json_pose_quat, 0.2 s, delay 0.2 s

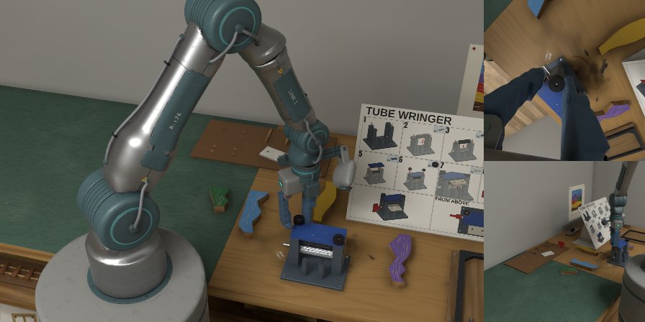R 423 -199 121, 0 0 -100, 80 -60 0, 35. Base. Camera -662 -733 1238, 66 43 -62, 52 -85 -3
{"arm": {"position": [0.423, -0.199, 0.121], "rotation": [0.001, 0.894, 0.447, 0.001], "gripper": 0.035}, "base": [0.000, 0.000, 0.000]}

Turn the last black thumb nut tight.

{"arm": {"position": [0.425, -0.200, 0.128], "rotation": [0.000, 0.894, 0.447, 0.000], "gripper": 0.034}}
